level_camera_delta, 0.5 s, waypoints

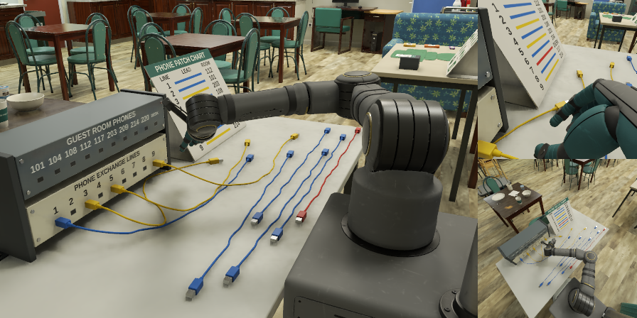R -126 380 976, -55 76 36, 53 -2 85, 14, tips 12 21 104, 13 58 105, 6 36 61. Base. Camera 1312, 0 39 92, 100 0 0

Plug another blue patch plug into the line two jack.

R522493489500500500499t501500500i500500500m499501501 B500500500
